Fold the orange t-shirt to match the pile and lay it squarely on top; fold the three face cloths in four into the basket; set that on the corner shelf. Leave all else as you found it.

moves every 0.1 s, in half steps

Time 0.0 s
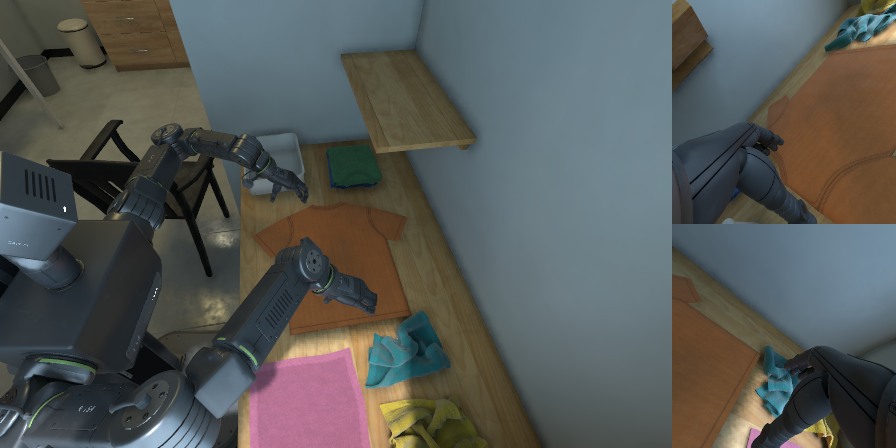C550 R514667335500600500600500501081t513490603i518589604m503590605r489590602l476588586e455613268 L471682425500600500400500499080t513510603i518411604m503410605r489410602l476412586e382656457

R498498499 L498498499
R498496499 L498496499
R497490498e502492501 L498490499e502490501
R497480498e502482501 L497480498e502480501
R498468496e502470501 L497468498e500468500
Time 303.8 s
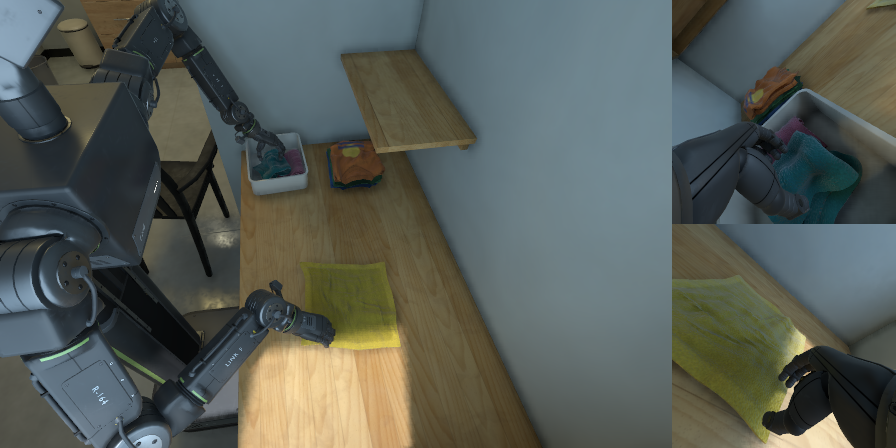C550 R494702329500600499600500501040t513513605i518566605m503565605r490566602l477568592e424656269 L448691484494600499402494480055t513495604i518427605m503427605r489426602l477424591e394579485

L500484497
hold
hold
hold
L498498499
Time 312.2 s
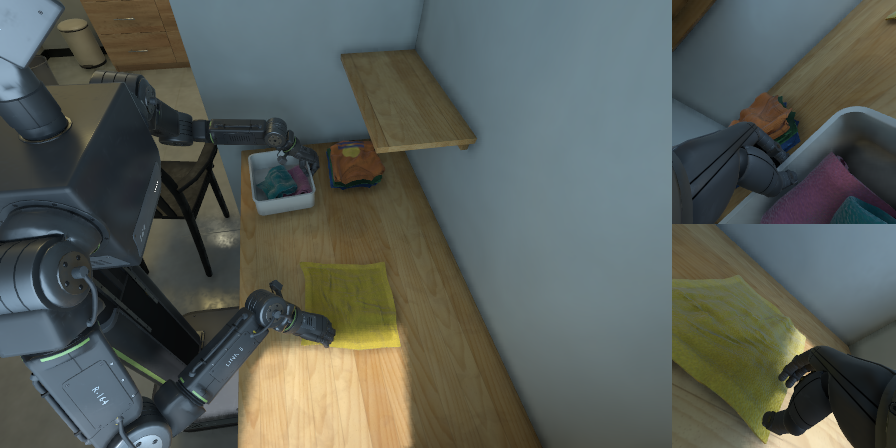C550 R494702329500600499600500501040t513513605i518566605m503565605r489566602l477568592e424656269 L484696468500600500402500481000t513468604i519457606m504457604r490458602l477459592e387645460

L521498444
L524496443500500500500
L524498443
L527496445
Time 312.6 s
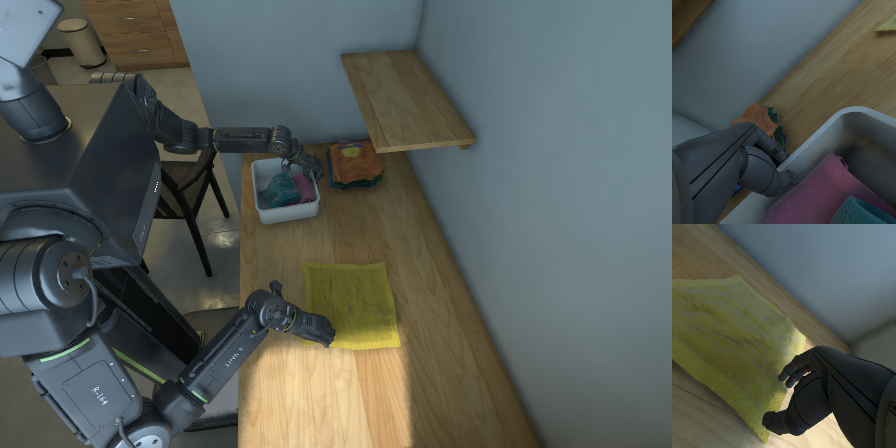C550 R494702329500600499600500501040t513513605i518566605m503565605r490566602l477568592e424656269 L489696458500600500402500481000t513468604i519457606m504457604r490458602l477459592e390649456

L527498445i497513494r501503499l501501499
L527496445
L527498448500502500500
L526498450
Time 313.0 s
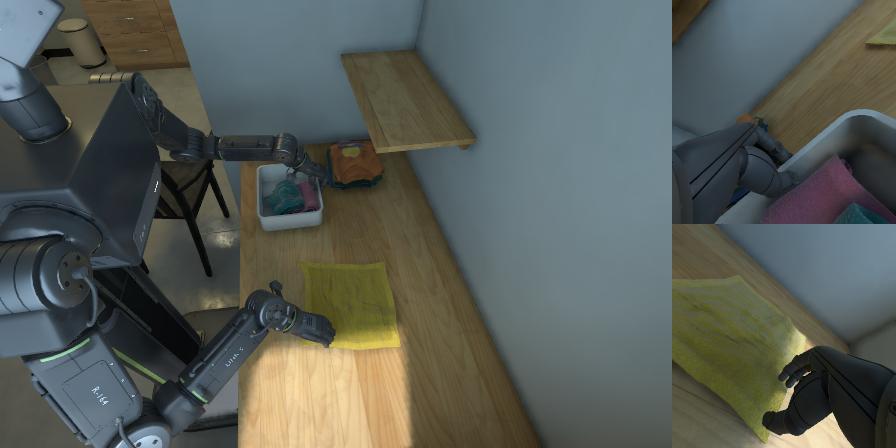C550 R494702329500600500600500501040t513513605i518566605m503565605r489566602l477568592e424656269 L494696449500600500402500482000t514469604i522460605m504457604r490458602l478458592e395653451

L527498455
L525498459t500479491i494512494m500501500l500501500
L523498465498502499500
L519498470
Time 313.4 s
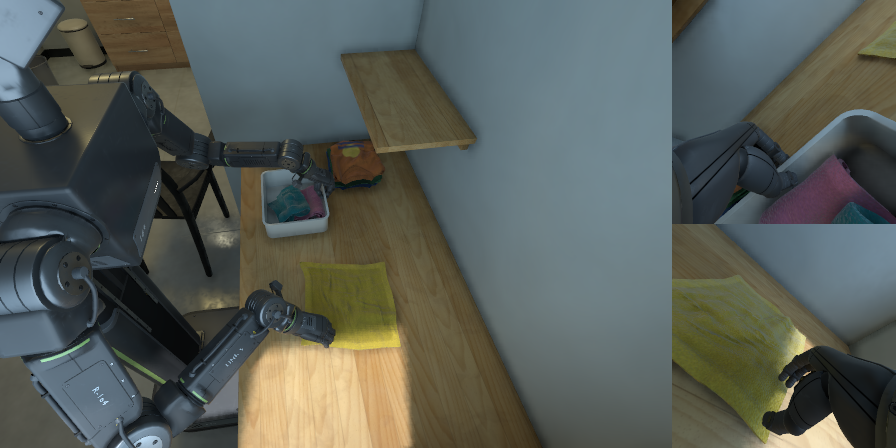C550 R494702329500600500600500501040t513513605i518566605m503565605r489566602l477568592e424656269 L498696442499600500402499482000t513469604i517459605m504457604r490458602l477458592e400655448

L516498477t502479491i499510495l501502499
L512498484
L507496490
hold
